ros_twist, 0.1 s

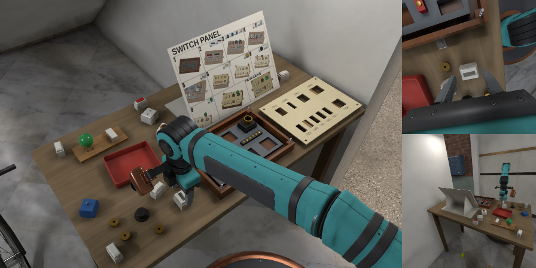R 362 -21 893, 0 0 -100, -97 26 0, 59. Base. Camera -13 387 1710, 42 -55 -72, -78 -62 2

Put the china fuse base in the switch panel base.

twist: {linear: {x: -0.010, y: 0.002, z: -0.070}, angular: {x: 0.00, y: 0.00, z: 0.00}}
gripper: {position: 0.059}
cmd_vel: {linear: {x: 0.000, y: 0.000}, angular: {z: 0.00}}
